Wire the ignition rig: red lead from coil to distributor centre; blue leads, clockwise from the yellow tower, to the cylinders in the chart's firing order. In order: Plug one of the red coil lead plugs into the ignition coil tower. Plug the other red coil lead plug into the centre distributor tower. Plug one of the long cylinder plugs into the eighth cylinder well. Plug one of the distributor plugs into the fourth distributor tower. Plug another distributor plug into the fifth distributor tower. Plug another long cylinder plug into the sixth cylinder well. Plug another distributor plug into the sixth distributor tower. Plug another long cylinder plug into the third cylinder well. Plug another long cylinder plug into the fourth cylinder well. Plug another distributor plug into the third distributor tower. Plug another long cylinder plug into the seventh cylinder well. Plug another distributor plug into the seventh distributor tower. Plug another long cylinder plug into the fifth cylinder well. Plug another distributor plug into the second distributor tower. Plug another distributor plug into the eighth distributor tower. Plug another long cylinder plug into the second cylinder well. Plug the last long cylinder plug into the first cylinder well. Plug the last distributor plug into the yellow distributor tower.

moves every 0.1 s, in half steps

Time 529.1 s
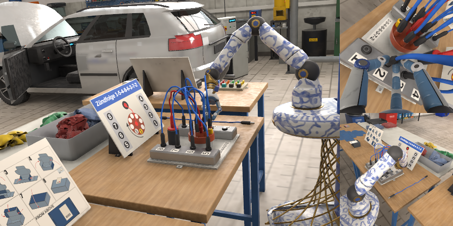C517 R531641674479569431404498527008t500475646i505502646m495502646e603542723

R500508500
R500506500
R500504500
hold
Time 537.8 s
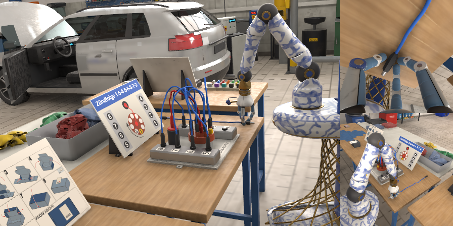C517 R585665718500600505543495590022t500466647i510506647m490506647e610527696

R502514504t500505500i495497499m505497499
hold
Rt500505500i496498499
hold
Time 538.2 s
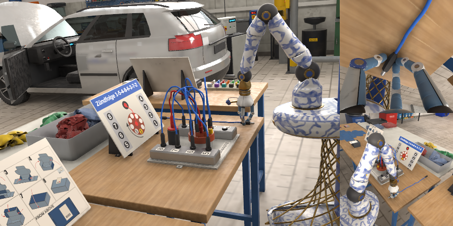C517 R585665718500600505543495590016t500467647i507503647m493503647e610527696

hold
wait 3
Rt500506498i491496495m508496495
Rt500516495i479489486m520490486
Rt500526489i470484473m530484474
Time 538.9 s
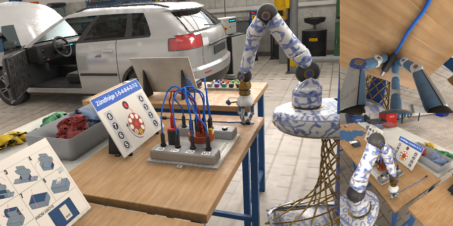C517 R585665718500600505543495590011t500470645i505500646m494501646e610527696

Rt500526489i468484471m532484472
hold
Ri469485472
hold
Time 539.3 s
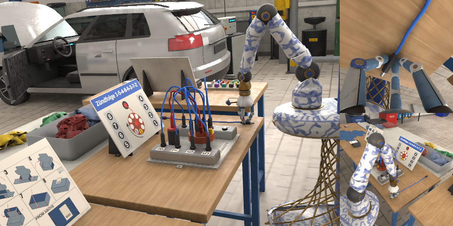C517 R585665718500600506543494590009t500472644i504500646m495500646e609528695

hold
R500500504504502498500
R498488506504504500500
R491468510502512506500
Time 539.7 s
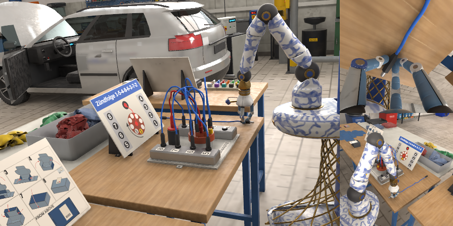C517 R585663719500600508546493589009t500473644i504501646m494501646e610527694

R487450515501522514500
R479444527501538522500
R472446539500550528500
R469448550500560534500
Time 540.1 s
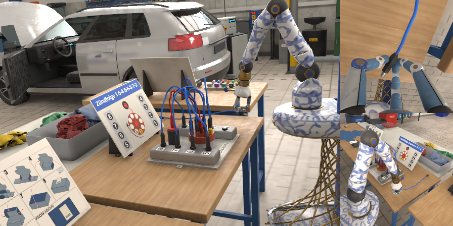C517 R580653725487599510567501574008t500473644i504501646m495501646e621521693

R467448556502564540500
R453444550505560546500
R436442537507556548500
R421442512511546549500
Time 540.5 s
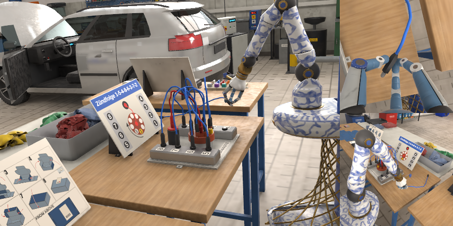C517 R567639736460588526589530534008t500473644i504501646m495501646e630518694

R411444483517534547500
R411448447524524541500m531484472
R418454417530518534500
R443460405539514520500
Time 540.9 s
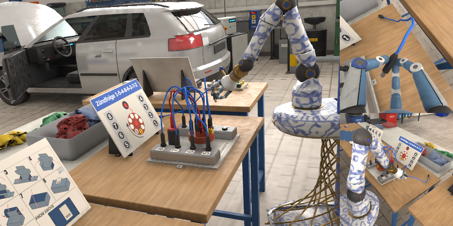C517 R548628725445567549583549526008t500474644i504501646m494501646e629518688

R469468402548514509500
R491474399554512499500
R508480396559510489500
R522486389559508479500
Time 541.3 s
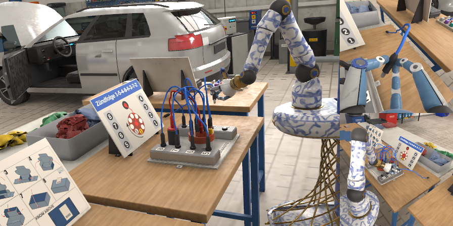C517 R547621705452544575587534536008t500474644i504501646m494501646e618523674

R532494382559506475500t500521491e437556412
R535506378553498475500
R531520377545492476500
R518534383535484482500
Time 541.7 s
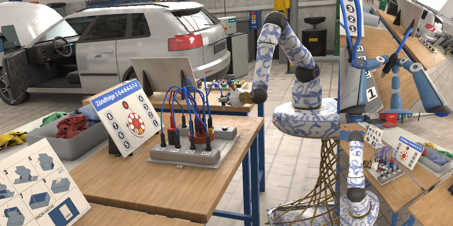C517 R554623679455523586589505545008t500474644i504501646m494501646e608535656

R504548394525476487500
R490558429516478493500
R484562467510482495500
R484548493
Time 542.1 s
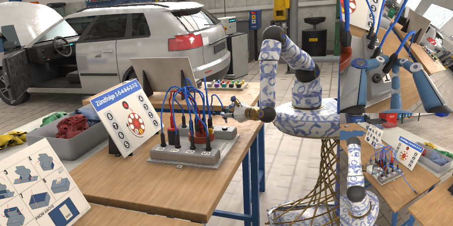C517 R551635666445517582582495557008t500474644i504501646m494501646e602548642

R490528505502494498500
R494512508
R498504504
hold
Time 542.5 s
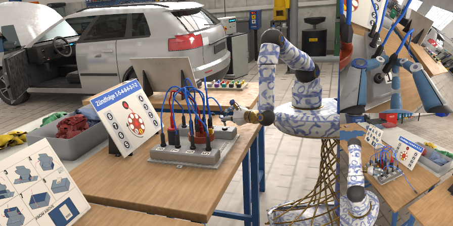C517 R550637667444516581581494558008t500474644i504501646m494501646e600551641

hold
R500500500
hold
R500500500500500502500
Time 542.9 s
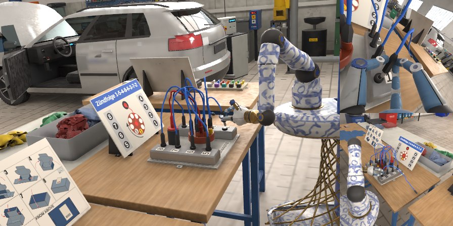C517 R550637667443517581581494558008t500474644i504501646m494501646e600551641

R500502498502500504500
R500504496506500508500
R500504496507500510500
R500504496506500508500
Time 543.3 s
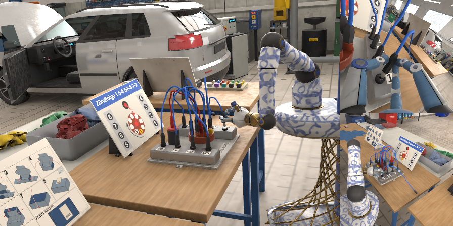C517 R550638667443510581581497558008t500474644i504501646m494501646e600554639

R502506496504500506500
R502510500
R500510502500500500500
R500510502
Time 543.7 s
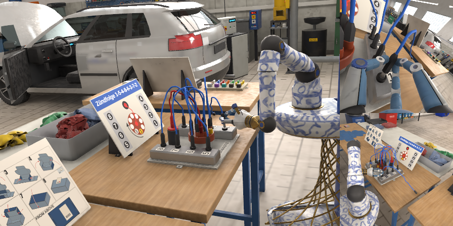C517 R550640666443509581582498558008t500474644i504501646m494501646e599557637

R502508498
R504504494
R506504492
R506504492
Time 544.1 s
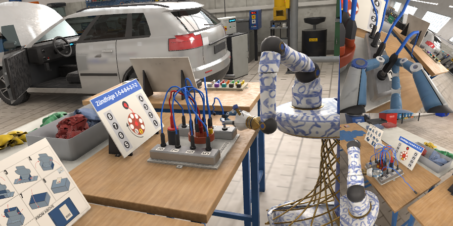C517 R551641665443509581582498558008t500474644i504501646m495501646e599558636

R504502494
R502502496
hold
hold
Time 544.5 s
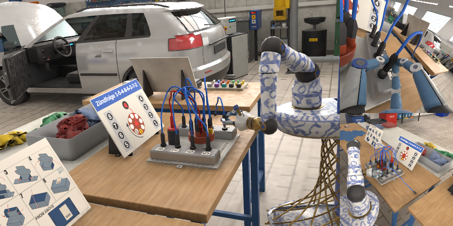C517 R552641665443509582582498558008t500474644i504501646m495501646e599558636

hold
hold
R500502498
R502506496
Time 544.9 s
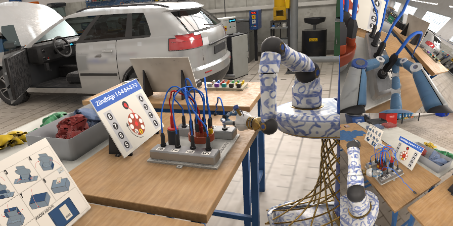C517 R552641665443508582582498558008t500474644i504501646m495501646e599559636

R502510496
R500512496
R500512498
R502512498
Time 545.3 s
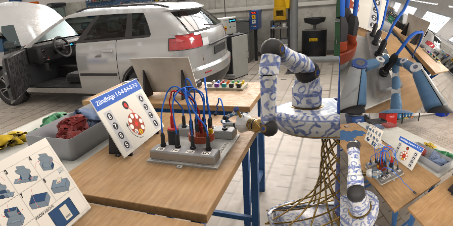C517 R552643665443508582582498558008t500474644i505501647m495501646e599560635

R500512498
R500514500
R500518500
R500518498i468484471
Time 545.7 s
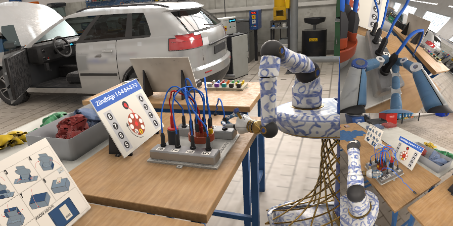C517 R552644665443508582582499558008t500474644i505501647m496501646e598562634

R502516498
R502518498
R500518498m529485473
hold
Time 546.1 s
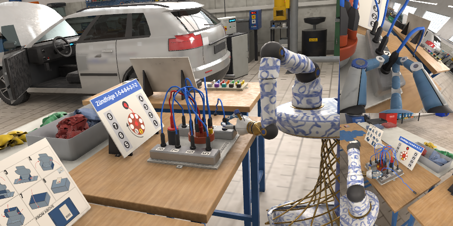C517 R552646665443508582582499557008t500473645i507500647m498500645e598563634

Rm527486474
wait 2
R500508498t500514495i477490484m517491486
R500506498t500502499i496498498m503498498
R500502498t500499500i501500500m499500500
